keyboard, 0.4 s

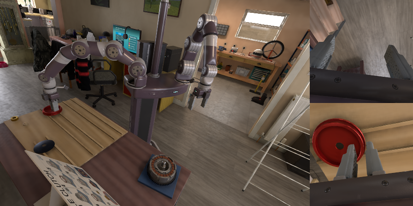R -568 600 778, 0 100 0, 82 0 -57, 20. L 324 426 739, 0 100 0, 89 0 46, 94. Base. Camera 665, 8 51 86, 99 -15 0

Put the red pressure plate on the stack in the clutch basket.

R> f15
